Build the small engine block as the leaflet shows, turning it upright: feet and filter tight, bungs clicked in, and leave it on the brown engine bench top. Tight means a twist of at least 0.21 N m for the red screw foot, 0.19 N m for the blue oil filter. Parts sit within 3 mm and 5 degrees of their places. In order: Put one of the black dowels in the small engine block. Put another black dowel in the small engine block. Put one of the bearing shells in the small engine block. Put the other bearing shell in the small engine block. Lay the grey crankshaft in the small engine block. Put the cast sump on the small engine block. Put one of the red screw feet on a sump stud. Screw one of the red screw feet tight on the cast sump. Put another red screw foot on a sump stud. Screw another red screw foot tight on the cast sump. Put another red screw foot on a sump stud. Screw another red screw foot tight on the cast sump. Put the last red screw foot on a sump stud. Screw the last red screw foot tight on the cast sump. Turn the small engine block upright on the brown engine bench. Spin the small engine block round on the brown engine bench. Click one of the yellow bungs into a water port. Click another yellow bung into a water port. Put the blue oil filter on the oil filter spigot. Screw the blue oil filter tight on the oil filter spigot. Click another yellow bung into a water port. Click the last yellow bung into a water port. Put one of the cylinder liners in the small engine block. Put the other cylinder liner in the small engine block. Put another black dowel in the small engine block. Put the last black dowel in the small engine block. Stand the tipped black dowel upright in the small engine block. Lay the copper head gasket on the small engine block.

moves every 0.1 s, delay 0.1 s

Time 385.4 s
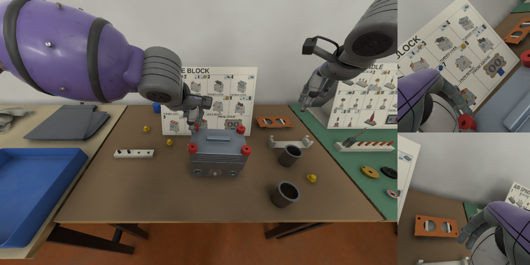C545 R579552339500600500554500584038t515520624i524573625m506573625r490540566e614510259 L495569331502600499452500412019t516470624i524438625m506436625r490459557e412502288 E500545

L500499501500541499500i499506498m500507498r500499499
L500499501500538499500t498488496i499505498m500506497r500499499
L500499501500538499500t498489497i499504499m500505498r500498499e493531505
Re500500500 L500499501500540499500e498547510
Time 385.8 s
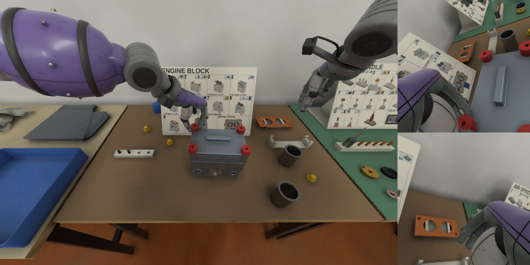C545 R579553339500600500554500584038t515520624i524573625m506573625r490540566e614510259 L495569331501600498415500447019t515471624i524438625m506436625r490458556e408506287 E500545

L500499501499543499500t499487496i499505499m500506498e508549514
L500500501499548500500t499486496
L501500501499552500500t499487496
L501499501499554500500
